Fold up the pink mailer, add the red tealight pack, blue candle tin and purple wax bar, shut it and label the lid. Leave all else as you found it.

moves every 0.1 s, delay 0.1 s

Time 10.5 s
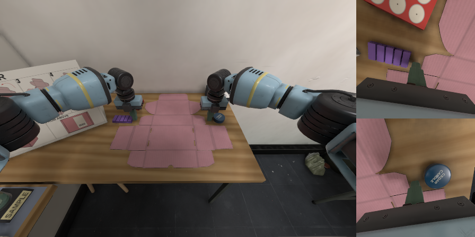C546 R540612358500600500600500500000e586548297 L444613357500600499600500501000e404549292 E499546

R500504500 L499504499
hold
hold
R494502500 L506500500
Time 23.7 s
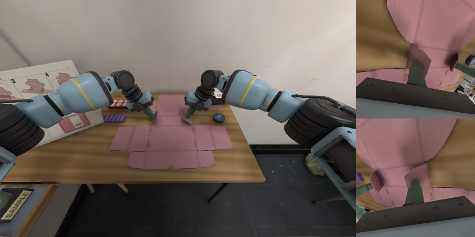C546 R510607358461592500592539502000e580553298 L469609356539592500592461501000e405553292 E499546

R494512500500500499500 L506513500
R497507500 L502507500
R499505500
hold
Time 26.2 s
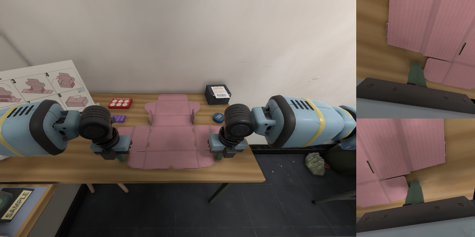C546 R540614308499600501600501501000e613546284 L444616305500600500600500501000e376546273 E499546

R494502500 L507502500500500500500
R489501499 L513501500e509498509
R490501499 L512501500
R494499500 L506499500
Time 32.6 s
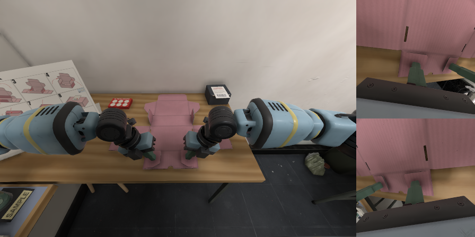C546 R509612308462592500592538502000e604553290 L475614305537593501593463501000e383550280 E499546

R500491500 L501491500
R500477500500499499540 L500478501500501501540
R501464498501497497540 L499464503501503503540
R502459494503492495540e498472503 L500459506502508504540
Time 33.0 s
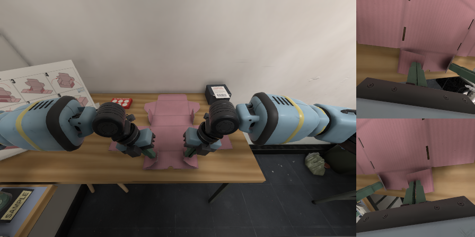C546 R509605307464593500593536503012e604550289 L475607305536593500593464500007e383548280 E499546

R504469488506483494531e495475503 L501472513505518505535
R505482482509476492500e495481502 L503487520507527507500e518487514
R505490480510472492500e493485503 L504495523508530507500e521491514
R505493480510471492500 L504498523508531507500e520495513
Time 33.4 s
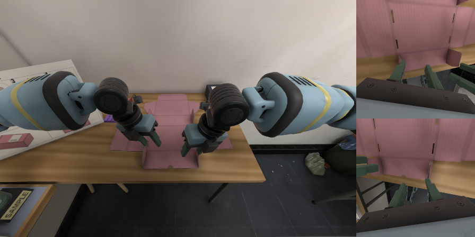C546 R511593301473596501591525532050e602540291 L476596312527596499591474469050e388541284 E499546

R506497479510471491500 L503501523508531507500e522497513
R506499480509471491500 L503501524508531506500e520496511
R507503481507470491500 L504504525507531505500
R507506483507470491500 L504506525505531505500
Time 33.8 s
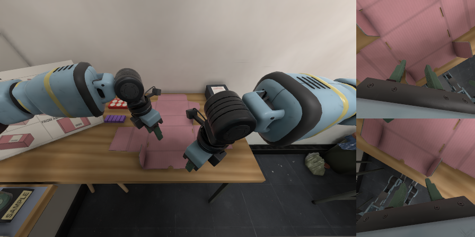C546 R513592292485599506569506572050e599535292 L477597323518598499568487428050e398539289 E499546

R508510483506470491500 L504508524505530504500
R508512484506470490500 L504509524505530503500
R508517486506470490500 L503514524504530504500
R507523490505471491500e489504505 L504518522504528504500e520504507
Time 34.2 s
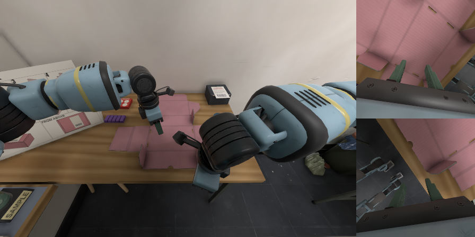C546 R517597285496599512529490595050e594534294 L479601334511599499529496404050e407541294 E499546

R505527497504478494500e493508504 L503521516503520503500
R503526503503486497500 L502521509502512502500
R501517503502493499500 L501515503501506501500
R500506501 L501505502
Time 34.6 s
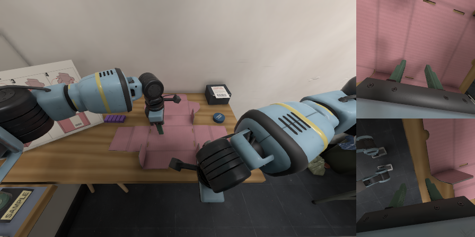C546 R519608284500599517499483599050e591537295 L480610339507600500502499400050e414544296 E499546

R500501500
R500500500500500500500
hold
R500500500
L500502500
L500508500
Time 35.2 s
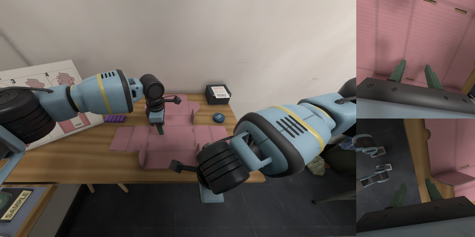C546 R519609284499598517498483598050e591538296 L480610340507600500502500400050e414545296 E499546

R500500502 L500515500
R500502509 L500519500
R500503516 L499519501
R500498517501500500500 L499513501
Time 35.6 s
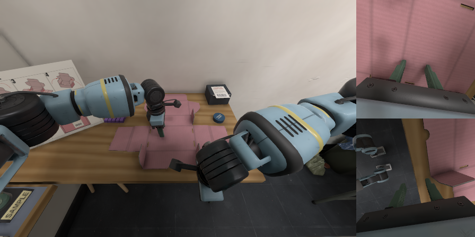C546 R519609286499598517498483598050e591539296 L481615340507600500502500400050e415548296 E499546

R499490517503500501500
R499485520508500501500
R499483525513500500500
R498485531519500500500e496485500
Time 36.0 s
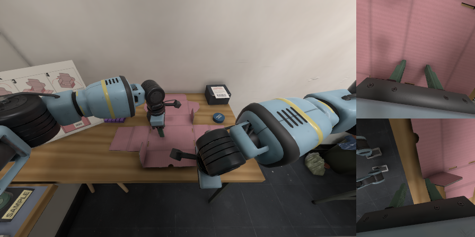C546 R518605293499597523498477597049e593536295 L480615341507600500502500400049e415549297 E499546

R498489537522500501500
R499495540521500501500 L499514498
R499501540516500501500
R495502537508500501500 L499514498499501500500
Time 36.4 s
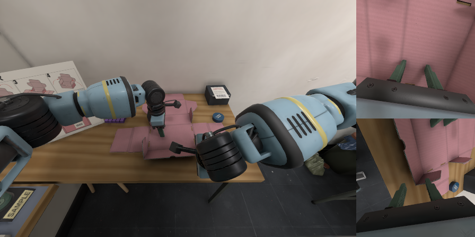C546 R518600305498588547499453588049e591533296 L481616341507600500502500400049e415549297 E499546

R488503531499498503470
R472505516488495509500e500504501
R459507499480492515500e497510502
R451511488477491518500e493518504
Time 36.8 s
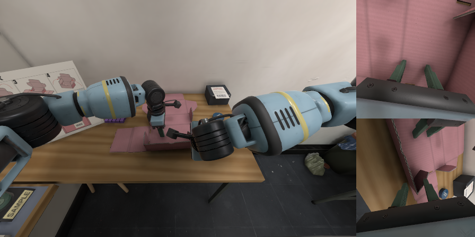C546 R512598318491585552499448585033e591533296 L481616341507600500502500400049e415549297 E499546

R449507488478493519500
R452504492481495516500
R460503497486496512480
R476501500492498507500
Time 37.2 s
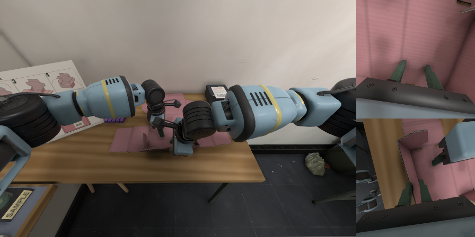C546 R491601313465591521499477597020e587541298 L480615341507600500502500400049e415549297 E499546

R492501501497500503500
hold
L499512499499500500539
L498502502
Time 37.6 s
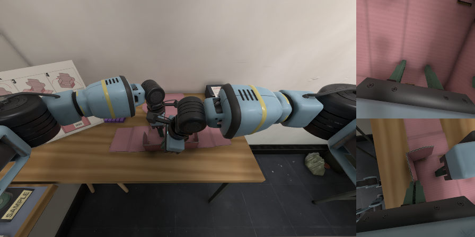C546 R485601314459590515498482598003e584544298 L480615341507600500501500400049e415549297 E499546

L495492507
R501505501494501500500 L488486522501500501500
R501507502491501500500 L483485535e510491503
R501509503490501500500 L482491537e514494504
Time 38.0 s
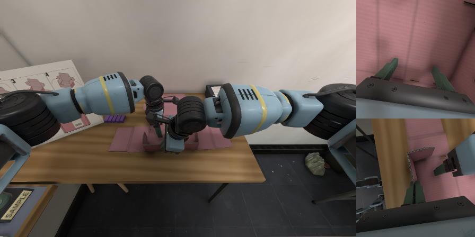C546 R485601313459590514498483599003e584544298 L479613343506600499501499400088e416547297 E499546

R501511503490501500500 L484496531
R501511502493501500500 L490500518
L496501508
hold
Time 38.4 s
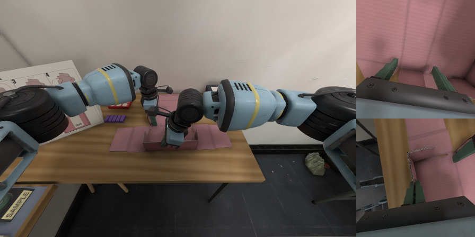C546 R485601315458591503497496600003e583546298 L471610357506600500501500400088e421546298 E499546

hold
hold
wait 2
L499501502
hold
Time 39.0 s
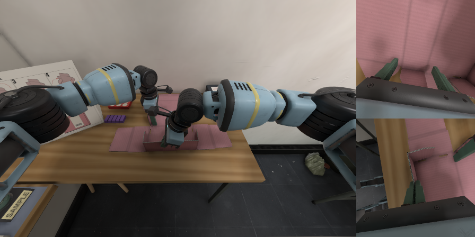C546 R485601315458591503498496600002e583546298 L471610358505600500501500400088e421546298 E499546

hold
hold
L487502500500499500500
L476502499500497500500
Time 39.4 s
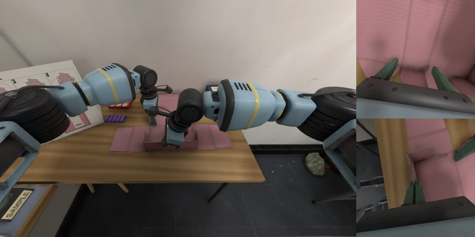C546 R485601315458591503498496600002e583546298 L470610358505600500501500400088e421546298 E499546

L480500493
R501512499498501499500 L491498487
L497491485
L499483485499500500500
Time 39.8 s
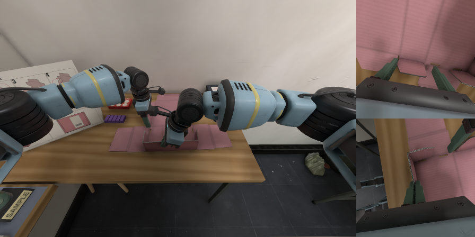C546 R485601315458591502497496600003e583546298 L463609355505600501504501400089e412546296 E499546

L501480479496500500500e489487496
L502479473494500500500e491485497
L502483467493500500500
L502489463493501500489
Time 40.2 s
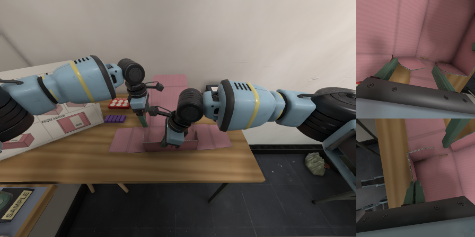C546 R485601315458591502497497600002e583546298 L463599346506600498504498400089e406541294 E499546

L502498465
L501505472498500500500
L501510482502500500500
R501512500499502499527 L500511490505500501500
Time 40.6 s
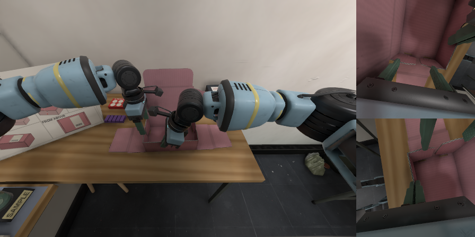C546 R485601315458591502497497600002e583546299 L464597334506600495504495400079e399539291 E499546

L500509495
R500508500 L500509498
hold
R502497500
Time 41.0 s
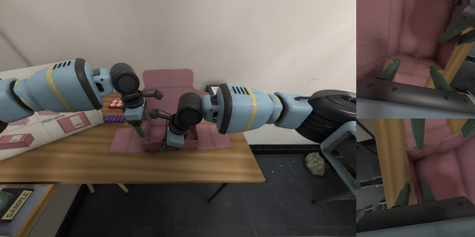C546 R485604315458591502498497600029e583548298 L464598331505600501504500400078e397539289 E499546

R506488499502500499500
R511477498505501498470e509479498
R520469497505505497500e517472495 Le500502500
R530468496503511496500
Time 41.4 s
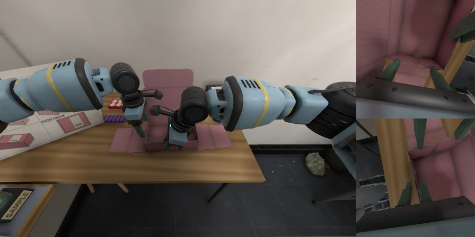C546 R489596314460591507500493600013e585543298 L464597331505600500504500400078e397539289 E499546

R542477498497520495500
R550491501492527494500
R554496502489531493500e532489484
R554497502488532494500e531490483
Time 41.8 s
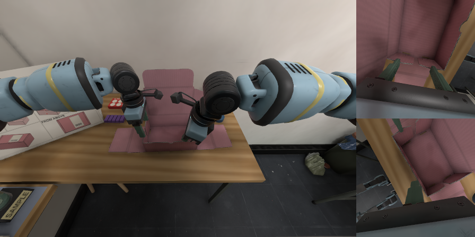C546 R508588313471595513532497595000e598534293 L464598331505600500504500400078e397539289 E499546

R554498503489532494500e529494481
R554501506489531494500e527495481
R552506514490532494500
R550510523492533494500
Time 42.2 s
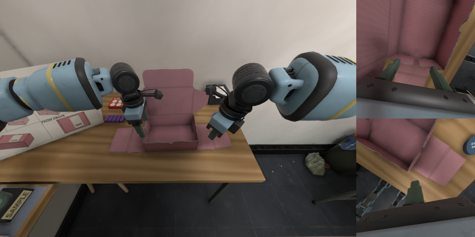C546 R532587315484598507573507568000e611531284 L464597331505600500504500400078e397538289 E499546

R548516530494532494500
R547521534495532494500
R544525534496530494500e503507499
R539529531497526494500
